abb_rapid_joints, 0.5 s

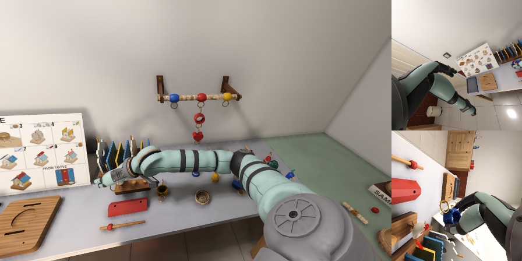R joints 47 48 -47 109 57 -44 -25, 547 -83 132, 72 5 -69, 3 100 10, 36, tips 13 14 105, 18 62 105, 4 63 105. L joints 146 72 -76 86 157 -135 100, 391 201 635, 0 0 -100, -100 0 0, 81, tips 13 10 103, 18 -89 104, 3 -89 105. Torso joints 258. Base. Head -41 31. Camera 119 -60 601, 58 -57 -58, -66 -75 7
T_ROB_R: MoveAbsJ [47.3,48.5,-47.5,108.7,57.3,-43.8,-24.9], vmax, fine, tool0;
T_ROB_R: g_MoveTo 36.0;
T_ROB_R: Set_thumb [12.9,13.8,104.6];
T_ROB_R: Set_index [17.8,62.1,105.2];
T_ROB_R: Set_middle [3.5,62.6,105.2];
T_ROB_L: MoveAbsJ [146.0,72.2,-75.9,86.4,156.9,-135.3,99.7], vmax, fine, tool0;
T_ROB_L: g_MoveTo 80.6;
T_ROB_L: Set_thumb [12.7,10.3,103.3];
T_ROB_L: Set_index [17.8,-89.0,104.3];
T_ROB_L: Set_middle [3.4,-89.5,105.3];
Set_torso [258.0];
Set_base [0.0,0.0,0.0];
Set_head [-41.3,30.9];

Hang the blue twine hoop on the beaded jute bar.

T_ROB_R: MoveAbsJ [17.7,54.1,-24.3,123.5,22.2,-23.7,-32.3], vmax, fine, tool0;
T_ROB_R: g_MoveTo 19.2;
T_ROB_R: Set_thumb [13.8,24.5,103.4];
T_ROB_R: Set_index [17.8,54.8,104.2];
T_ROB_R: Set_middle [3.5,58.4,104.3];
T_ROB_L: MoveAbsJ [145.9,72.2,-75.9,86.3,156.8,-135.2,99.6], vmax, fine, tool0;
Set_head [-41.2,30.9];
